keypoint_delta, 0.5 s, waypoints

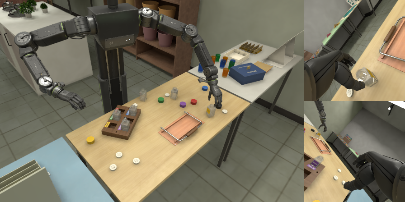R -367 717 861, 47 87 -18, 81 -50 -30, 55, tips 13 6 105, 18 73 106, 3 73 105, -10 73 102, -23 75 92. L 415 850 1091, 0 100 0, -39 0 92, 57, tips 12 -5 104, 17 -74 105, 3 -74 106, -10 -75 102, -23 -75 92. Base. Camera 970, 1 61 79, 100 -2 0

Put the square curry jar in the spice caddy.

R500500500496502501504498499t500500500i500500500m500500500r500500500l500500500 L501544497500499504504499496t500499500i500501500m500501500r500501500l499500500 B500500500
